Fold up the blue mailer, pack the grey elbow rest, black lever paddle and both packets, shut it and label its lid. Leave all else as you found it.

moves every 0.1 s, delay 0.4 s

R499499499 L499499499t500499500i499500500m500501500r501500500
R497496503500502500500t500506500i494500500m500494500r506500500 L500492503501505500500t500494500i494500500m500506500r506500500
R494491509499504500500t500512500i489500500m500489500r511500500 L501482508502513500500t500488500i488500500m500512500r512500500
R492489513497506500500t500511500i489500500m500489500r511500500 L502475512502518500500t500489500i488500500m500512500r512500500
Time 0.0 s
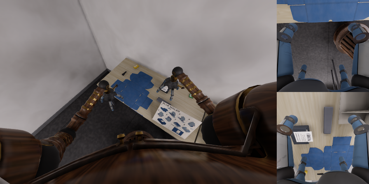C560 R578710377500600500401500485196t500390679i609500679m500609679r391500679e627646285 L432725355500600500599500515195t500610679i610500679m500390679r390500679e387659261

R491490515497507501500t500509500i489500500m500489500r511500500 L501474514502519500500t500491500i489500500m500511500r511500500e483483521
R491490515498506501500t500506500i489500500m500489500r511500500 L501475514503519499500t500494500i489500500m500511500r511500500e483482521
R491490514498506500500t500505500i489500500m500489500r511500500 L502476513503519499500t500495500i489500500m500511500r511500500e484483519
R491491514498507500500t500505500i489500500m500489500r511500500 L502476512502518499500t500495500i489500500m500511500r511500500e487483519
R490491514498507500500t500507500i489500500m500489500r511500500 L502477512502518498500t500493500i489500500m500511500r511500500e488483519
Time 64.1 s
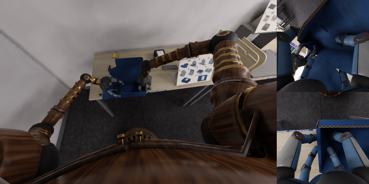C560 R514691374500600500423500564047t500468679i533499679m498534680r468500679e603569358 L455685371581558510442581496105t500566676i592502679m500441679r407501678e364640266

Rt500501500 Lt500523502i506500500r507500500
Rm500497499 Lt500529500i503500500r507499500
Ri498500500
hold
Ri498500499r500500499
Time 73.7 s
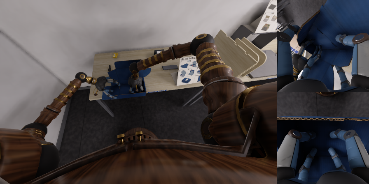C560 R494697374500600500420500560071t500454681i546500680m500544680r454500680e584575364 L447684368576564508436577495106t500567678i602501679m500441679r415495676e359636264

R504511498t500504499i496500499m500502501r503500500 L489499498499500508500
R505516497t500505499i496500499m500501500r504499499 L483499497498499511500
R505516497t500506499m499499500r505499499 L489499499
R505516497t500507499m499497500r507498499
Rt500507499i498499499m499494500r506498499
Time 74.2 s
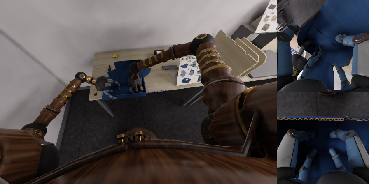C560 R494697374500600501420500560074t500452681i543500680m501546681r453501681e585575364 L444685368573568507432573494106t500567678i602501679m500441679r415495676e357633264

Rt500508498m499492500r506498498 L501500500
Rt500509498m499490500
Rt500509498m499489499r500500499
Rt500508499i501500501m499488500 L501500500
Ri501500500m499486499r498501501 L501501501
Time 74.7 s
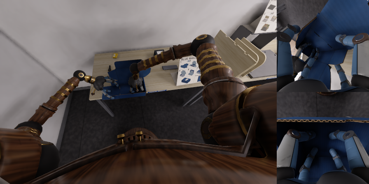C560 R495697374500600500420500560074t500455680i539500679m500549680r460500679e585576364 L441685368569572507428570493106t500567678i602501679m500441679r417495676e355631266

Rm499485499
Rm499485498
Rt500502500m499484498 L501499499
Rm499485497
Rt500500501 Lt500493502i494500503m500502502r505500503
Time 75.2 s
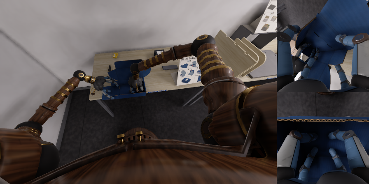C560 R494697374498600501420498560064t500463678i539499679m500546680r460500679e586576364 L441685368569572507429570493106t500567678i602501679m500441679r417495676e356631266

Rt500498501i500499501m500497499r500497501 Lt500471505i480498508m500507505r515500508
Rt500497501i500498502m500505501 Lt500444501i448495510m499519510r536501513
Rt500496502m501509502r500496502 Lt500426488i437496507m499525509r540501511
Rt500495502m501509502r500496502 Lt500436479i449496503m499520505r541501505
Rt500495502i500498503m501509502r500496502 Li470497499m500511500r529501500
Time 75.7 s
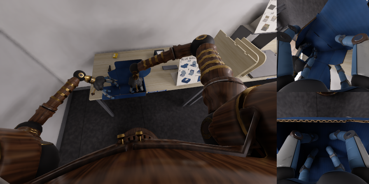C560 R495698374500600500420500560045t500465678i540502677m499530677r460502678e585576364 L441685368569572507429570493102t500563679i600501681m500441680r418496678e356631265

R504514498500500500500t500494502m500508502 Li488497499m500508499r519500498
Rt500493502i500498503m500508502r500496502 Lt500492493i494497499r512499498
Rt500493502m500507501r500496502 Lt500494495i493498499
R505514497t500493502m500507501 Lt500497498i492498499r508499499
Ri501498502r500496502 Lt500497498i492498499r508499499
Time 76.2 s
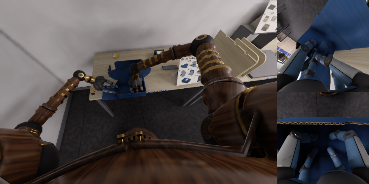C560 R495697374500600500420500560054t500464678i540500678m500537678r460501678e585576364 L441685368569572507428570493000t500476663i539496690m499465690r462497691e356631265

Rm500504501 Li490498498
Rt500495502m500502501 Lt500497497i490499498r504499499
Rt500495502 L502500500
Rm501501501 L512504501502499499500
Ri502499502m501500501 L525510501505496498500i495500499r498499500
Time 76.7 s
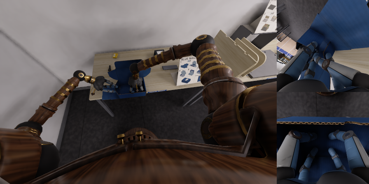C560 R494697374500600500420500560062t500461679i539500679m500543679r460500679e585576364 L441685368569572507428570493000t500473662i533494690m499464690r469497690e356631265

Rt500495502 L535512501506493497500r502499499e515521488
Rm501499501 L539510503506490497500t500498498i499500500m500503499e517523486
L540508505505488497500i502500500r500498500e520524487
Ri503499502m500498501 L541507507505487497500t500498498i503500500m501507499r497496500e523525490
L540504511504487497500t500499499i505500501r496497501
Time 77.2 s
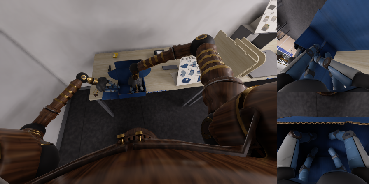C560 R495697374500600501420500560063t500460679i539500679m500542679r460500679e585576364 L450688369571569515431572493000t500473661i524494688m499463691r472498689e360637262

Rr500496501 L538503512503488497500i509500502r495498501
Ri503500502m500497501 L526502509502492498500i511499502
L510499503t500499499i511499502m500503499r495499501
Rm500497500 L491487494501502500500i512500502m500504499r495500501
Rm500497500 L476473487500506501500t500499499i513500502m500503499
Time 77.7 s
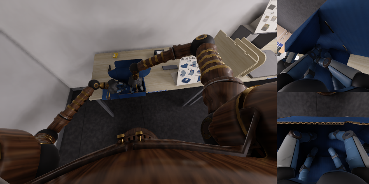C560 R494697374500600501420499560062t500460679i539499679m500542679r460500679e585576364 L470691375568563536438577483000t500473661i520495687m499463691r472495689e372649258

Rm500496500 L476461488i513501501m500503499
Ri504501501 L486454493499501499500i511501501r498501501
Rm500496499 L495450497499498499500i508500501
Rr500497500 L499449500499497499500i501500500m500502500r502501500
Ri504502501m500495499 L501449504499496498500i498500500
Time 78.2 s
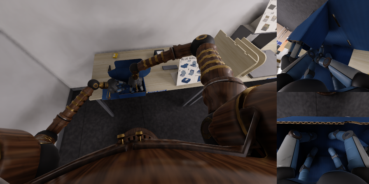C560 R494697374499600501420499560062t500460679i539499679m500541680r460499679e585576364 L465681372569563535437577485000t500473661i528494689m499464690r467495690e366645256

L501451509499496498500e490484521
Rt500495502 L499460522m500504499
L498473537500499499500
Ri505501502r499498501 L497487540
Rm500498500 L496497532r499500500
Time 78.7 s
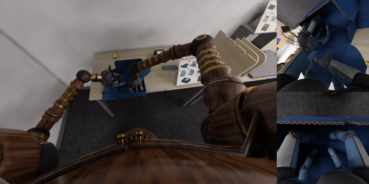C560 R494697374500600500420500560059t500461679i539500678m500539679r461500679e585576364 L463656372568562538440578480000t500473661i533495689m499463691r467496690e362640260

L492497503
Rr498499501 L488493471t500500499r498500500e491502473
L482492455
Ri505501503m500499501r498500502 L476494455500500500500t500496496
L469499462t500497497
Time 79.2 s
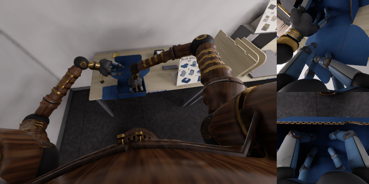C560 R494697374500600500420500560059t500461678i539500678m500539678r461499678e585576363 L460645387569562538441578479000t500473661i532495689m499465690r469496689e359631275

L462504470
L458510476499503500500t500498498e492496461
Rr497501502 L458516478498505499500m500502499e493495466
Rt500494503i506501503 L460524483497508498500
L464533488496512497500
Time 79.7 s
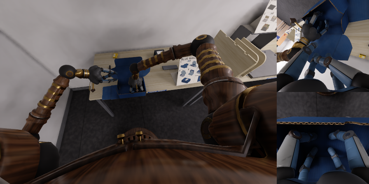C560 R494697374500600500420500560059t500461678i539500679m500539679r461499679e585576364 L445644366568561540442578479000t500473660i532495689m499465690r468496689e354634249

Ri506500503 L467538491496514496500m500499500
Rm500499500 L469539493496514496500m500498501
Rr496501501 L479526495497510497500
Rt500493502 L493510498t500503503
Lm501503500
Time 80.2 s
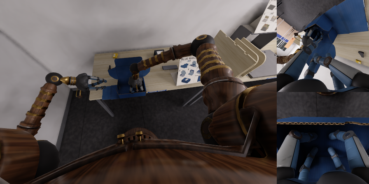C560 R495697375500600500420500560059t500461679i539500679m500539679r461499679e585576364 L425656358576560527442580485000t500472660i532495689m499465690r468496689e353633238

Ri507500503r496502502 Lm501504499
Rm499500501 Lm500505499
Lt500499499m500505499
Rr496503502
L501500501
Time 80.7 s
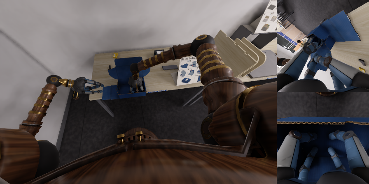C560 R495697374500600500420500560059t500461679i539500679m500539679r461499678e585576364 L418665356580557516444582489000t500474662i532495689m499463691r468497689e354634241

Rr495503502 Lt500498499
hold
Ri508499503 Lt500499499
Rr495504502 Lt500497497
Lt500499500i502500501m500501500r498500501
Rm499501501 Lt500525517i519501502m500484501r482501502
Lt500563529i546503500m501457499r455502500
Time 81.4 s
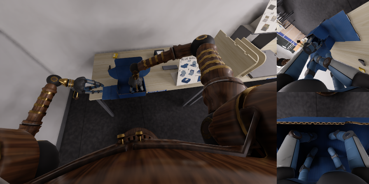C560 R495697374500600500420500560059t500461679i539500679m500539679r461499678e586576364 L418665356580557516444582489000t500474662i532495689m499465690r468497689e354634241

Rr494504502 Lt500599524i565505492m501443494r435503492
Lt500609502i560504488m501448491r440503488
Ri509499503 Lt500578491i539502488m500460488r461502488
Rr494505503 Lt500549487
Lt500515493m500488495
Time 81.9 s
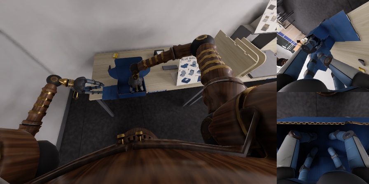C560 R495697374500600500420500560059t500461678i539500679m500539679r461499678e586576364 L418665356580557516444582488054t500514685i560497692m499440692r441498692e354634241

Lt500508496
L502502496t500493498i496500500m500503500r503500500
Rt500493502r494502503 L506509488501500498500t500487498i490500500m500510500r510500500
Ri509499503r494501503 L509515482501499496500i488500500m500511500r512500500e512513480
Rm499502501r494500503 L509516480501499495500t500492499i489500499m500510499r511500499e513514477
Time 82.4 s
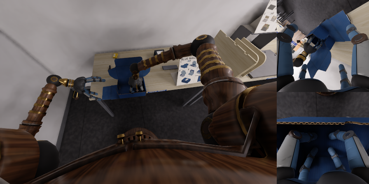C560 R495697374500600500420500560059t500461678i539500679m500539679r460501679e585576364 L418665356580557516444582488195t500607681i609500679m500392679r391500679e354634241

L509516479501500496500t500496500i489500500m500510500r511500500
Rr494499503 L510517481501500496500t500496500i488500500m500511500r511500500
L510519484500500496500t500496500i488500500m500511500r512500500
Rm498502502r494498503 L509522487500500497500t500494500i488500500m500511500r511500500
Ri510499504m498503502 L508525492t500493500i488500500m500511500r512500500
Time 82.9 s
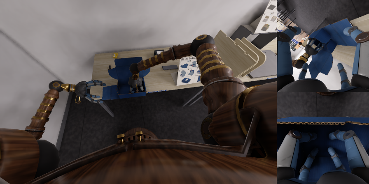C560 R495697374500600501420500560059t500460678i539500678m500539679r460503679e585576364 L421671348583552518449585489170t500593679i595500679m500404679r405500679e360641230

Rr494497503 L507526497t500492500i488500500m500511500r512500500
L505525502t500492500i495500500m500511500r510500500
Rr494496503 L504522506t500491500i495500500m500504500r505500500e503504509
Rt500495503 L502517509500500500500t500491500m500505500r503500500e501502512
Rm498504502 L500509511t500497500i499500500m500501500r501500500
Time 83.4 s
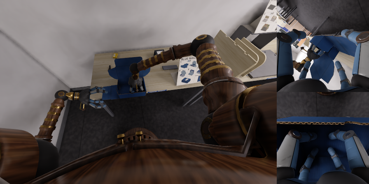C560 R495697375500600501420500560059t500460678i539500678m500539679r460502679e585576364 L426682341586547519454588490147t500586679i579500679m500419679r420500679e367647224

Rr494495503 L500502513t500496500i488500499m500512499r511500499
Rt500495502 L500500513t500499500i499500500m500501500r501500500
L500500511t500497500i496500500m500504500r503500500
Rm498505502r494494503 L501499506t500497500i504500500m500496500r495500500
Ri511499504
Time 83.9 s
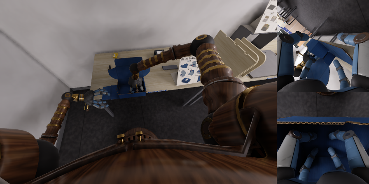C560 R495697374500600500420500560059t500460679i539500679m500539679r460502679e585576364 L427692345586547519454588490125t500574679i571500679m500429679r430500679e369649228

Rr494493503
hold
Rt500496501m498506501r494492502 L500492500
L500473500
L504457501499500502500e485487502
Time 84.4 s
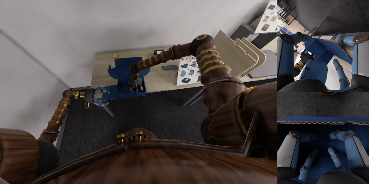C560 R494697374500600500420500560059t500460679i539500679m500539679r460502679e585576364 L426692349586547519454588490119t500570679i568500679m500432679r432500679e369649232

Rr494492502 L511452504499500505500e480483508
Ri512500504m500504502 L519454507499500507500e480483515
Rr495493503 L526458508499500507500e483484521
Rt500497502 L532462509499500507500e485484527
L538467510499500507500e488485533
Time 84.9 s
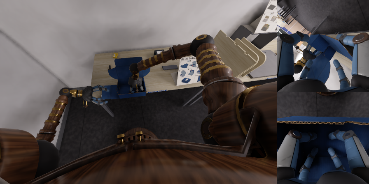C560 R495697374500600500420500559061t500460679i539500679m499541679r460501679e585576364 L427679350585549519452587489120t500570679i569500678m500431679r430500679e363644233

L542472511499500506500t500496500e492487538
Rm500502501r496498502 L545478511499500506500
L547484511499500506500t500495500
L549491511499500506500
Rr496501502 L541496509499500506500t500499500
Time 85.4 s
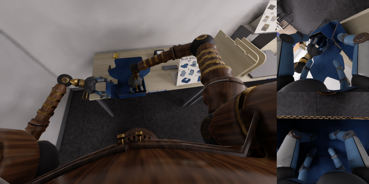C560 R495697374500600501420500560061t500460679i540500679m500541679r460496679e585576364 L441660354577561517440579487122t500573679i569500678m500431679r430500679e356636245

Rm500501501r496502502 L522499504t500501500
Rt500496501i511499504r496503502 Lt500502500
Rm500500501
Ri511498504r496504502
Rr496505502 L501500500
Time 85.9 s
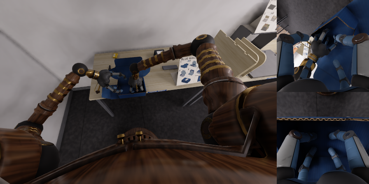C560 R494697374500600500420500560061t500461679i540500679m500542679r460495679e585576364 L466653360568572514430570485118t500568679i569500678m500430679r430500679e356630271

Rm499499501r496506502 L500500500t500498500i498500500m500502500r502500500
Rr496507502 L484499498497497498500t500493500i493500500m500507500r507500500e494498487
L463497496494493495500t500488500i488500500m500512500r512500500e490499471
Rm499498501r496508502 L450496494493491494500t500488500i488500500m500512500r512500500e489500463
Rr496509502 L449496493492491494500t500488500i488500500m500512500r512500500
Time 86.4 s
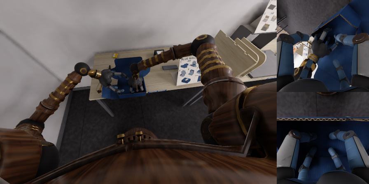C560 R495697374500600500420499560062t500461679i540500679m500542679r460495679e585576364 L466653360569571515431570485119t500570679i569500678m500430679r430500679e357631270

Rm499498501r496509502 L451499494491490494500t500488500i488500500m500512500r512500500
Rm499498501 L453502495490489493500t500487500i489500500m500512500r512500500
Rm499497501 L457507496490488493500t500487500i489500500m500512500r511500500e500504471
L462511497491487493500t500487500i489500500m500512500r512500500e502504474
Rt500497501m499497500 L466514498491487493500t500489500i489500500m500512500r512500500e504507477
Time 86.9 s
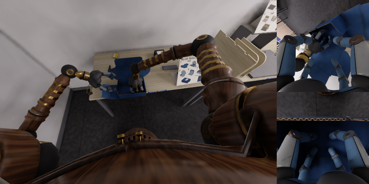C560 R495697374499600501420499560061t500460679i540500679m500541679r460499679e586576364 L447651358573567517439574470092t500555679i556500679m500443679r443500679e352631255

Rr496504502 L468516499491487493500t500494500i489500500m500507500r511500500e506508480
L471519499491487492500t500497500i495500500m500506500r505500500e508509483
Rr497502502 L474523500491488492500i499500500m500501500r501500500
Rt500498502r497500502 L482532502491490491500t500496498i497500498m500506498r504500498
Ri510499504m499497500r497499502 L490542504491492491500t500499500i498500500m500502500r502500500
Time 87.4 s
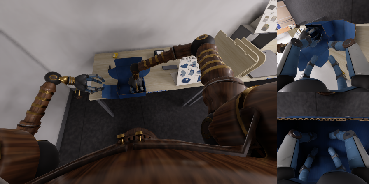C560 R495697375499600501420499560061t500460679i540500679m500541679r460502679e586576364 L423656356577559524460573445055t500535679i540500679m500461679r461500679e353634239

Rt500499501i510499503m499497499 L502545508492497492500e512513513
Rr497498501 L514543512493505495500t500502501
Rr497497501 L523535513496512498500
Rr497496502 L526525513499515500500
Rr498496502 L526516510500511500500t500508504
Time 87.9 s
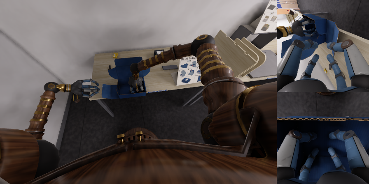C560 R495697375500600501420499560060t500460679i540500679m500540679r460505679e586576364 L411671357581550530486567427043t500530678i533500678m500468678r468500678e361642232

Rm501501501r500499502 L521510505t500513507
Ri512503504m501502501 Lt500515508r499500501
Rt500500501i512504505m501503502r500502502 Lt500517509
Ri512505505m502504502r499503502 Lt500517509
Rt500500501i512506505m502505502 Lt500516507
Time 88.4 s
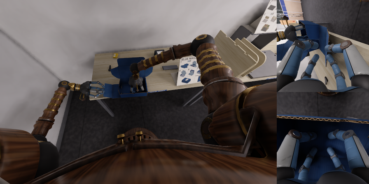C560 R496697375502600500420501560058t500459679i539496678m499536678r458498679e585576364 L418687363587548511476562425035t500523673i533500679m500468679r469500678e362641252

Ri512507505r498503502 Lt500513505
Ri512507505m501506502r498503502
Ri512507505m501507502r498504502 Lt500507503
Rt500499500i512507505 Lt500505502
Rt500499500i512508505m501507502 L505496498t500504502
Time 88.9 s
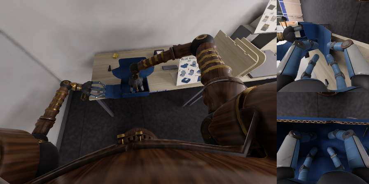C560 R496697374501600500420501560057t500460679i539496678m500536678r461498679e585576364 L419688363587549511475562425047t500535680i533500679m500468679r468500679e362642252

Rm501507502 L494488497t500503501
Rr497505502 L488483497503501500500t500501501e492492497
Rt500499500i512509504m501507502r497505501 L490483499509505503500t500495498
R497515498500500500500 L498487500513507505500t500493497
R491515497500499500500 L504491500514508506500t500494497
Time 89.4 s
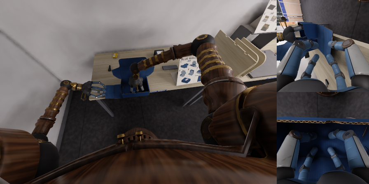C560 R496697374501600500420501560058t500460679i540498679m500538678r461498679e586576364 L419687363587549511475562426051t500538681i533500679m500468679r468500679e362642251

R486514496m501506502 L507493500514508506500
R484514496500499500500i513508504e480509503 L507494500514509506500
R485514496i513506505 L507494499515509507500
R485514495500499500500r498503502 L507493500515508507500e498498497
R487512495 L507493500514508506500e498498498
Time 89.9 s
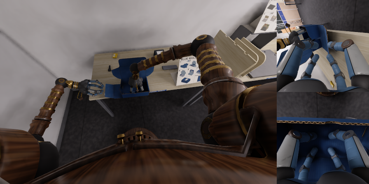C560 R494697374500600500419500559060t500460679i539500678m500540678r460500679e584576364 L416680362585552511464571440047t500534679i533500679m500468679r468500679e358639250

R491506495500499500500i514504505 L508494500514508506500e499499498
R500501497i514503505 L508494500515508506500
R512498499500501500500t500501500i513501504m501505502 L507493499515508507500
R520499501501503500500i511500503m501502501r499500501 L507494498512507506500
R520504500i506499501m500496499r501497499 L505496498
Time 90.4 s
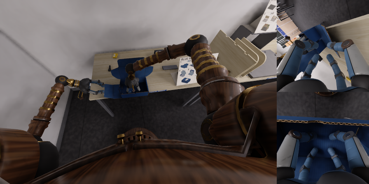C560 R486697373501600500418501558061t500460679i538503678m500540678r460501679e577577366 L419677362580559513447579469046t500533679i533500679m500468679r468500679e358638248

R514510500i500499500m499495498r502497498
R508515500i496492500
R505516500i493490500m499497499
R506515501i492490500r500499500e493505501
R506515500i491493500r500499501e493505501
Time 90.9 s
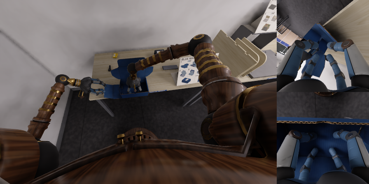C560 R491696372499600500420500559065t500460679i552509682m501545680r458503680e583576364 L422674361575563517437577493046t500533679i533500679m500468679r468500679e358639246

Ri491493500e493505501
R506515500502500498500i490492500
Ri491493500
Rt500499501i492494500r499498502 Lt500497500i500500501r500500501
Lt500486500i499499504m500504502r501499504
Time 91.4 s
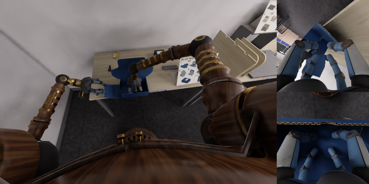C560 R492697373498600498420500560060t500461679i546503680m500540679r460501678e584577364 L422675362576563517437577493046t500533679i533500679m500468679r468500679e358639247

Rm499499501 Lt500461494i499497508m500501508r501498508
Ri497498500 Lt500450486i499496508m499500510r501497508
Ri499499500r498498502 Lt500456482i499496506m499501506r501497506
Ri500500501 Li502498503m499502502r502498502
Rt500498501i500501501 Li498499501r502499501
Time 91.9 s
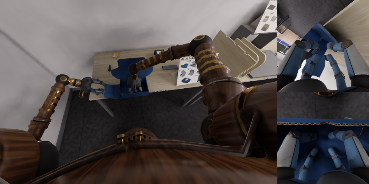C560 R492697373499600499420500560060t500461678i537497679m501540678r461501678e583576365 L422675362576563517437577493036t500524679i533499682m500468681r467500682e358639247

Ri501501501m498499501r497497503 Lt500495496m500499501
Ri502502501 Lt500497498m500502500
R506509500 L505501501t500496497m500502500
R506497500i502503501m497499501r496497503 L512503503500501501500
R511489500i502503501r495497502 L519504505t500496496
